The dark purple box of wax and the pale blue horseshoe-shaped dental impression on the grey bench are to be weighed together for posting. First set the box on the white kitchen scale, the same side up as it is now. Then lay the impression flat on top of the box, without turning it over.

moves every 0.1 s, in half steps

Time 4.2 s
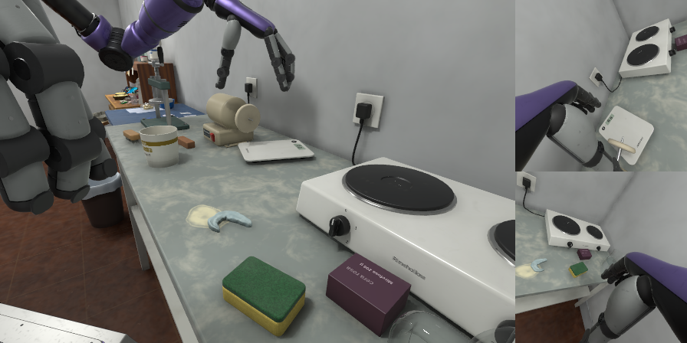C524 R442521304500600500598500478168t526482716i537682718m507683719r478684713l451681680e349494215 L497523464500600500403500522168t526518716i537318718m507317719r478316713l451319680e367499529

R498498500 L496498499
hold
R498498502 L498498502i502500500m501500500r500518502l500504502
Li503500500m502500500r501572489l503539511
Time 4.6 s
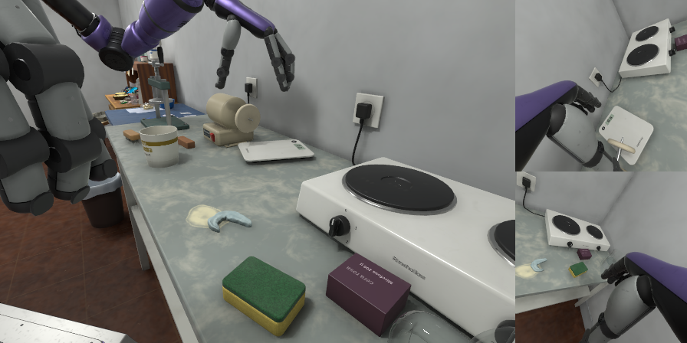C524 R442521304500600500598500478168t526482716i537682718m507683719r478684713l451681680e349494215 L497523463500600500403500522168t526518716i537318718m507317719r478321713l451321681e367499529

Li504500500m503500500r503602448l510593492
Lm503500500r504584408l513604443
Lr503536421l509563421
Lr501506460l502515440
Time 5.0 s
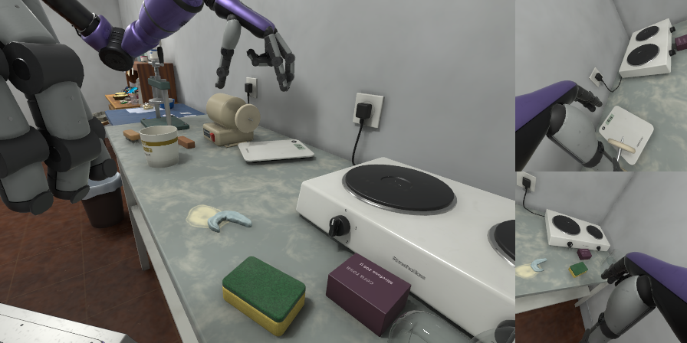C524 R442521304500600500598500478168t526482716i537682718m507683719r478684713l451681680e349494215 L497523463500600500402500522168t526519716i541318718m511317719r482430626l463435631e367499529

Ll500499479
Lt500499500i500502501m500501500r501500497l500498491
L500500488500502500500t500491502i500512501m500509500
L506502469500504500500t500486502i500514501m500512500
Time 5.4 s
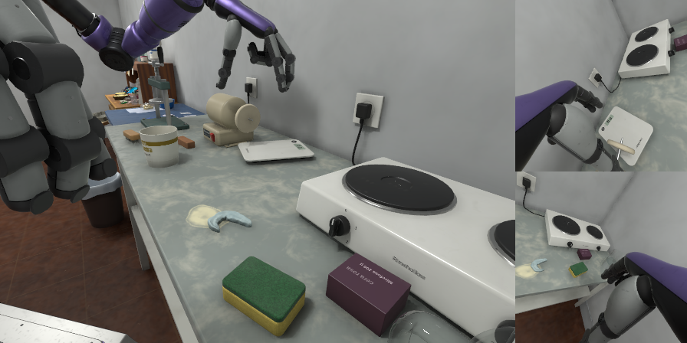C524 R442521304500600500598500478168t526482716i537682718m507683719r478684713l451681680e349494215 L497523462500600500403500523163t526514717i541327720m511323719r483430615l462432605e367499528

L514506439500508500500t500486501i500511500m500512500l501500499
L520508414500510498500t500492500i500510499m500512500
L523510399500512498500i500511500m500512500
L525508393498514498500i501511500m500512500
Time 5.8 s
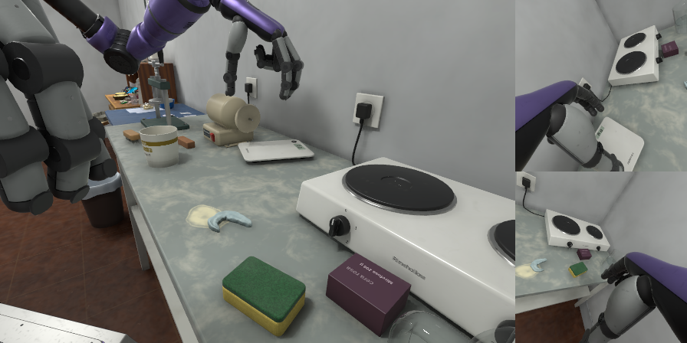C524 R442521304500600500598500478168t526482716i537682718m507683719r478684713l451681680e349494215 L502526444498600501405498531135t526502719i541342719m511339719r483430615l463432604e377501519

L525508391499514496500t500497498i501512500m500512500
L527508391497514495500t500490500i500504500m500511500
L525508391497514495500t500488500i500505500m500505500
L525508391497514495500t500489500m500503500
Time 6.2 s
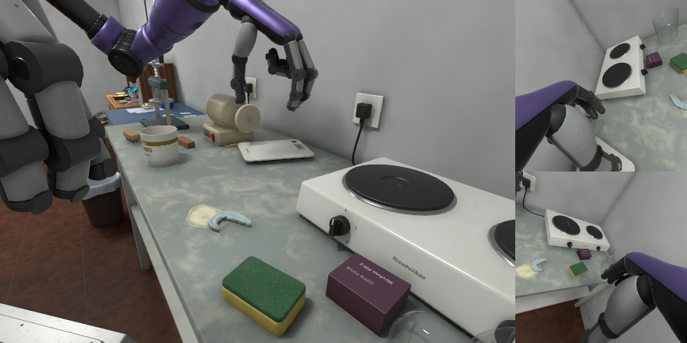C524 R442521304500600500598500478168t526482716i537682718m507683719r478684713l451681680e349494215 L507528424497600502408497539117t526493718i542349720m511350719r483430615l463432604e388502504

L525510391497514493500t500501500i500501500m500501500
L525510391495514493500t500494500i500504500m500506499r500499498l500499498
L525508391495512493500t500496500i500501500m500501500r500499500l501500500
L525508391495512493500t500496500
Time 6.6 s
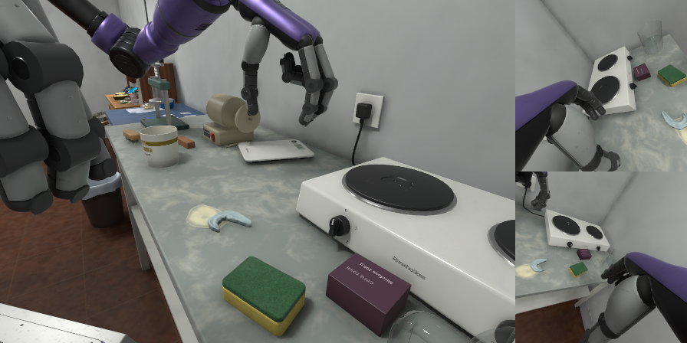C524 R442521304500600500598500478168t526482716i537682718m507683719r478684713l451681680e349494215 L514531398497600502413497549106t526486718i542353720m511354719r483429615l463432604e398502488

L525508391495514493500t500498500i500501500m500500501l500500501
L525510391495514493500t500490500i499505500m500505500r499500496l500499497
L525510391497512493500t500498500i500499500m500499500r499500501l501500500
L525510391495512493500l501500501
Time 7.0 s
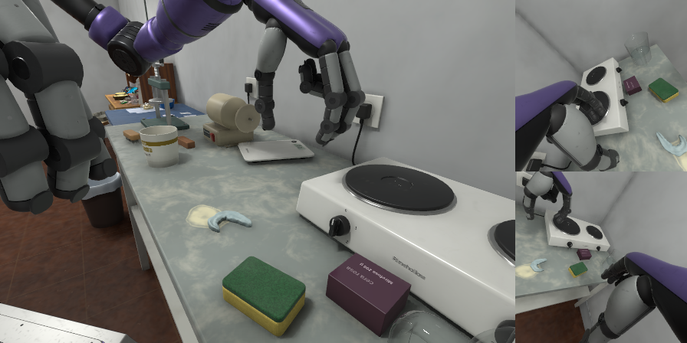C524 R442521304500600500598500478168t526482716i537682718m507683719r478684713l451681680e349494215 L520534375497600502419496558101t526481718i541354720m511354719r482430614l463431603e406499471

L525508391495512493500
L525508393495512493500
L525506393495512493500
L525508391496512491500
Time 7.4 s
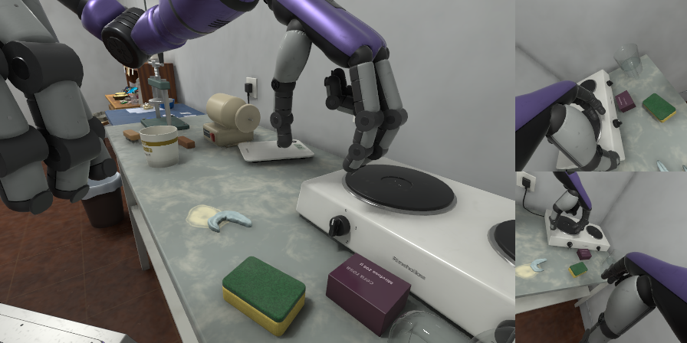C524 R442521304500600500598500478168t526482716i537682718m507683719r478684713l451681680e349494215 L526537352496600502426495567105t526484718i542352720m511352719r482429616l463431605e414492452

L523510390496512491500
L523512392494512491500
L524514395494512491500
L524520397494510491500
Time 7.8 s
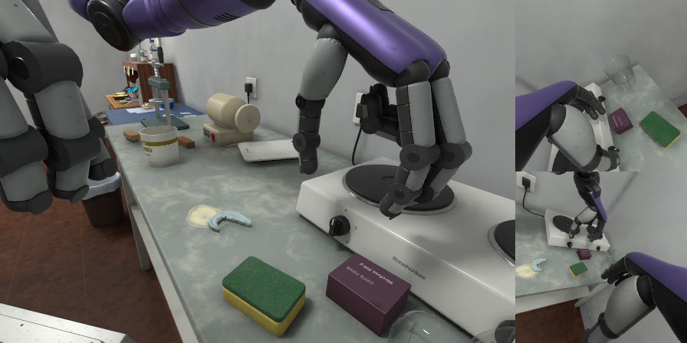C524 R442521304500600500597500478168t526482716i537682718m507683719r478684713l451681680e349494215 L532541329495600503433495574105t526484718i542352720m511352719r482429616l463431605e419481432

L518532406494508489500
L510544427494506489500e506450424
L505550450494504489500e507452444
L504546480e504472470
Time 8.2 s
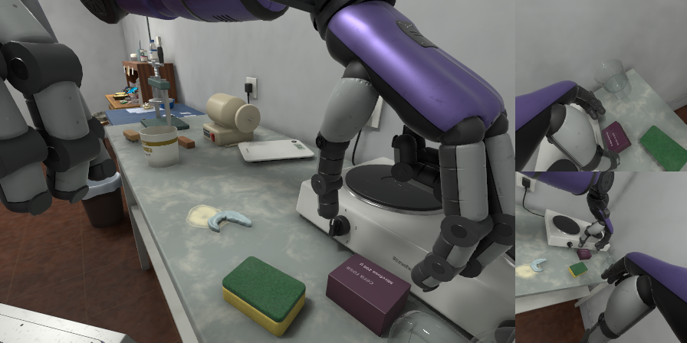C524 R442521304500600500598500478168t526482716i537682718m507683719r478684713l451681680e349494215 L535550314496600503438495578105t526484718i542352720m511352719r482429616l463431605e422468415

L498536500e498492487
L495518507e498500491
Le497490481
L493496503
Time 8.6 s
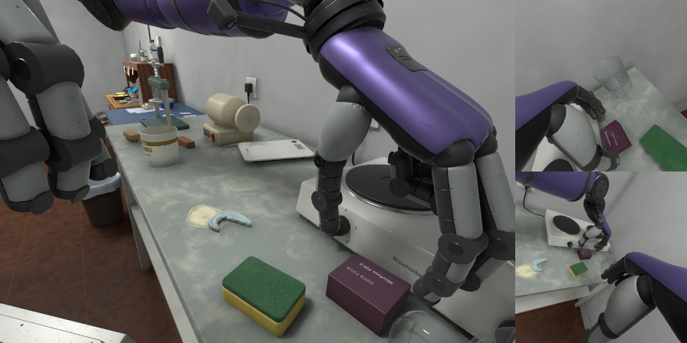C524 R442521304500600500598500478168t526482716i537682718m507683719r478684713l451681680e349494215 L536554314500600501437499578105t526484718i542352720m511352719r482429616l463431605e422471418

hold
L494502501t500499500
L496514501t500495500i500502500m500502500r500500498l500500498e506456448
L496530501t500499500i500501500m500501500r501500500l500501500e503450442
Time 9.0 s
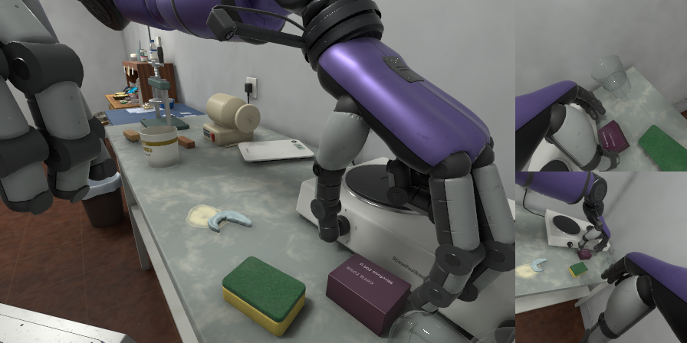C524 R442521304500600500598500478168t526482716i537682718m507683719r478684713l451681680e349494215 L535558313499600500437499578102t526481718i542353720m511353719r482429615l463431604e422470418

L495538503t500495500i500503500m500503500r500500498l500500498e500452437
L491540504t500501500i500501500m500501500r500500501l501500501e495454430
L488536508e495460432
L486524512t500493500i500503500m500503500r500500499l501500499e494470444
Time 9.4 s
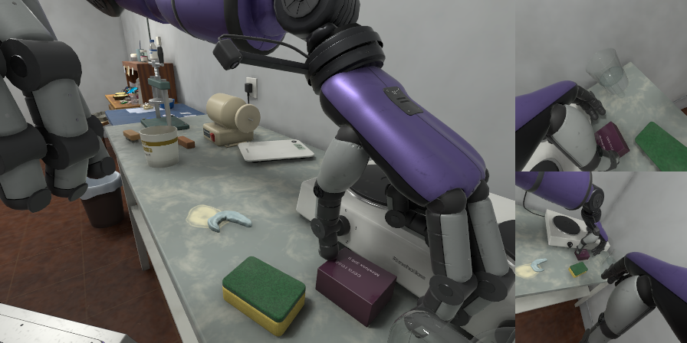C524 R442521304500600500598500478168t526482716i537682718m507683719r478684713l451681680e349494215 L536564313498600501437498578101t526482717i542355720m511354719r483430615l463432604e422464411

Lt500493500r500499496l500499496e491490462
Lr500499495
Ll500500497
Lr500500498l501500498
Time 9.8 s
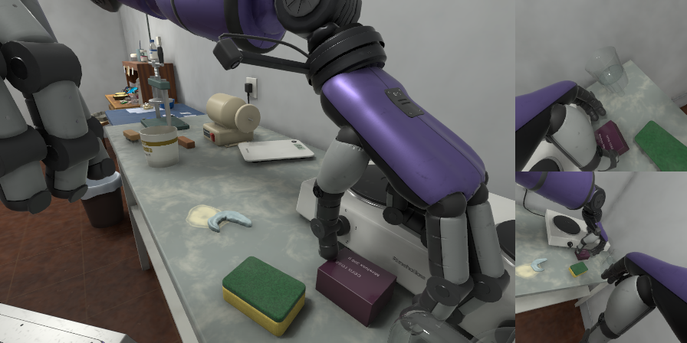C524 R442521304500600500598500478168t526481716i537682718m507683719r478684713l451681680e349494215 L536565313497600503437496577096t526480717i542357720m511357719r483429610l462431600e422462410

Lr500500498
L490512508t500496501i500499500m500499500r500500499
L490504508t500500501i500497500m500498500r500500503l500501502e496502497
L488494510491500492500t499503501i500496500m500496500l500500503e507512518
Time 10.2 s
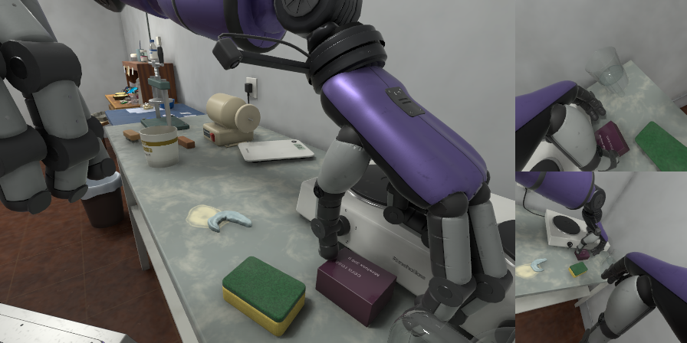C524 R442521303500600500598500478168t526481716i537682718m507683719r478684713l451681680e349494215 L536564313498600503437496577099t526481717i542356720m511356719r483429611l463431600e423462411

L487482514491498492500t500503500i500496500m500496500r500500504l500500503e505518536
L484470517489498494500t500504500r500500504l500500503
L482472519489498496500
L484482521492498499500t500501500l501501502
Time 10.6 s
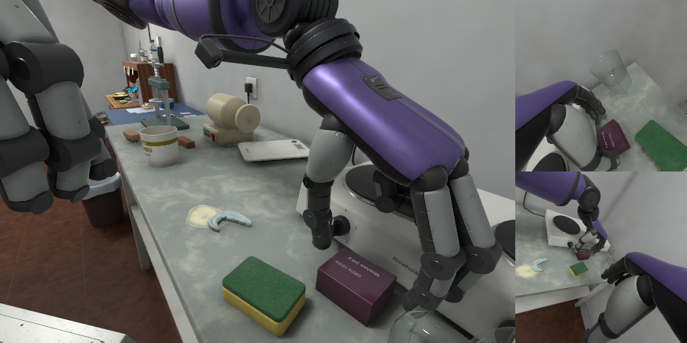C524 R442521304500600500598500478168t526481716i537682718m507683719r478684713l451681680e349494215 L535561316503600499434503575106t526484718i542353720m511352719r483429615l462431604e425469429

L483492513494500501500
Lt500499500l501500500
hold
hold
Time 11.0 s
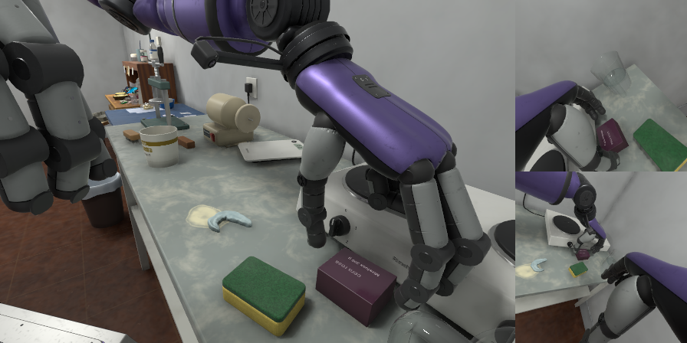C524 R442521304500600500598500478168t526481716i537682718m507683719r478684713l451681680e349494215 L533561317503600496434505575105t526484718i542353720m511352719r483429616l463432604e425472434

hold
hold
hold
L495492503
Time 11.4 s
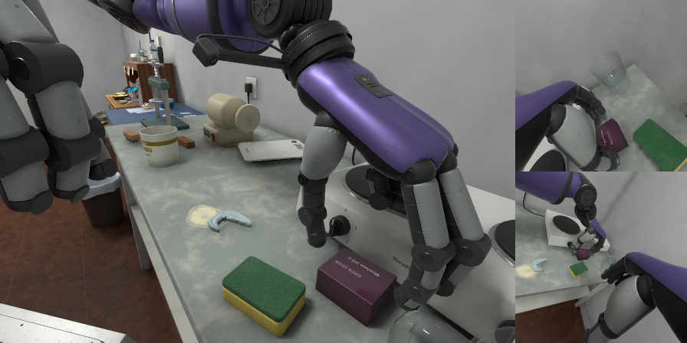C524 R442521304500600500598500478168t526481716i537682718m507683719r478684713l451681680e349494215 L533561317503600497434504575105t526484718i542353720m511352719r483429616l463432604e425471433

hold
L495492503
hold
hold
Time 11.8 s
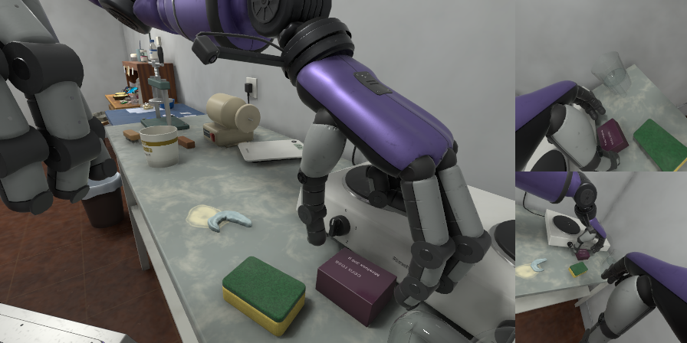C524 R442521304500600500598500478168t526481716i537682718m507683719r478684713l451681680e349494215 L533560317503600497434505575105t526484718i542353720m511352719r483429616l463432604e425471434

L498506500504500501500t500499500
L500518498506500503500t500495500i500502500m500502500r500500498l500500499
L496526497505500505500t500498500r499500500l500501500
L494530501t500495500i500503500m500503500r500500499l500500499
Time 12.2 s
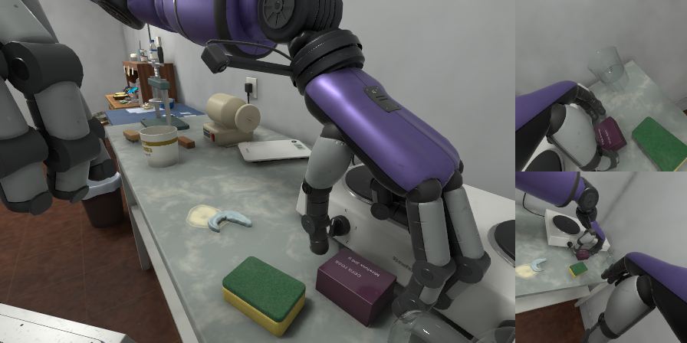C524 R442521303500600500598500478168t526481716i537682718m507683719r478684713l451681680e349494215 L533565317499600500435499576101t526481718i542354720m511354719r483429615l463432604e425469427

L493526503502498498500t500497500i500503500m500503500r500500501l500500501
L493518505t500494500i500503500m500503500r500500499l501500499
L493506503t500485499i499507500m500508499r500499495l501499496
Lt500498500i500501500m500502500r499500500l501500500
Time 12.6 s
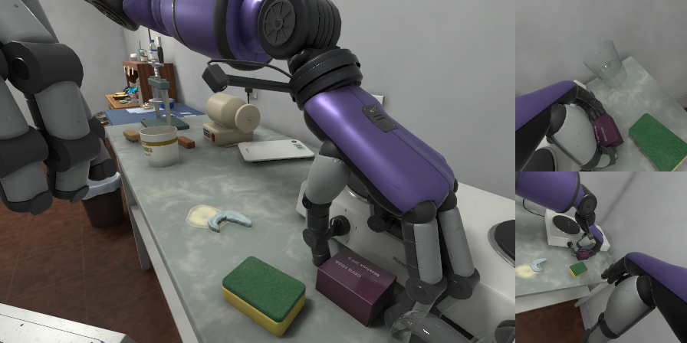C524 R442521303500600500598500478168t526481716i537682718m507683719r478684713l451681680e349494215 L533570317499600501434499575089t527473717i541358720m511359719r483429613l463431602e423470423

Lt500505500i500500499r500500502l500500502
Li500498500
Lt500496500i500505500m500505500r500500501
Lt500495500
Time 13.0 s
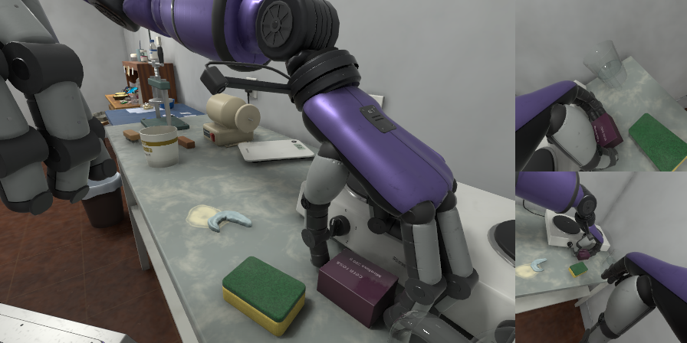C524 R442521304500600500598500478168t526481716i537682718m507683719r478684713l451681680e349494215 L533570317500600501434499575086t526474718i541361719m511362719r483429615l462432604e423471424

L493494505t500495500i500505500m500505500
Lt500496500i500505500m500505500
Li500505500m500505500
Lt500497500i500505500m500505500
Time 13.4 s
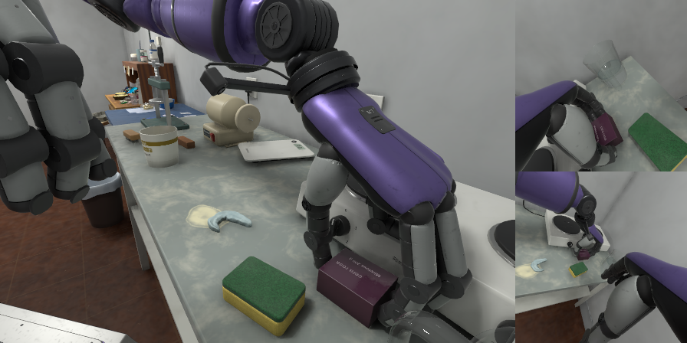C524 R442521304500600500598500478168t526481716i537682718m507683719r478684713l451681680e349494215 L533570317500600501434499575076t527470718i541367719m511367719r483429615l462432604e423471424

Lt500501500i501500500m501499500
Lt500495499i500502499m500502499r500500499l501500499
Lt500488498i499505499m500505498r500500495l501499495
Lt501483498i499508499m500509498
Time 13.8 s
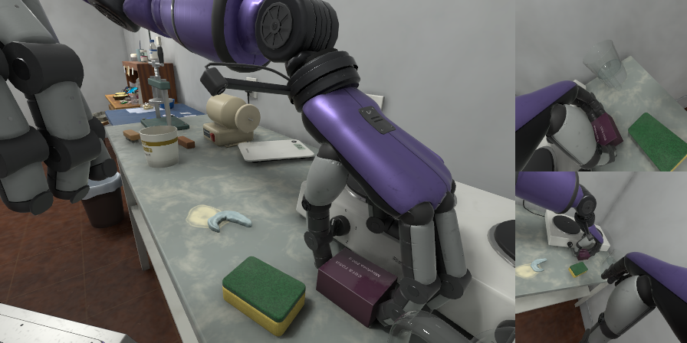C524 R442521304500600500598500478168t526481716i537682718m507683719r478684713l451681680e349494215 L533570317500600501434499575074t526468717i541368719m511368719r483429612l463431601e423471424

Lr500500495l501499496
L495488503t501484498i499508499m500509498r500499495l501499496
L495472503r500499495l501499496
L493454503r500499495l501499496
